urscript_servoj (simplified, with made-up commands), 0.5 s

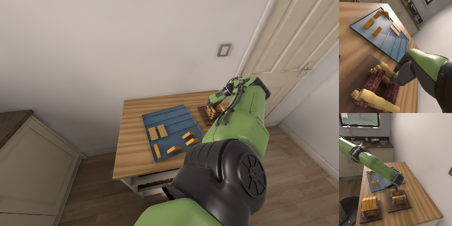R joints -57 88 32 75 39, 227 -716 99, 17 -20 -97, 66 75 -4, 5, tips 16 31 125, 16 59 126, 6 44 67, -10 41 59. Torso joints 775. Base. Head -52 46. Camera 99 -64 651, 43 -55 -72, -79 -61 0
servoj([-0.9896, 1.5315, 0.5606, 1.3059, 0.6846])
rq_move(242)
set_thumb([0.016, 0.031, 0.125])
set_index([0.016, 0.059, 0.126])
set_middle([0.006, 0.044, 0.067])
set_ring([-0.010, 0.041, 0.059])
set_torso([0.775])
set_base([0.000, 0.000, 0.0000])
set_head([-0.9090, 0.8054])

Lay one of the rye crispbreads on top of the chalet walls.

rq_move(222)
set_thumb([0.016, 0.027, 0.124])
set_index([0.015, 0.066, 0.126])
set_middle([0.006, 0.043, 0.071])
set_ring([-0.010, 0.041, 0.063])
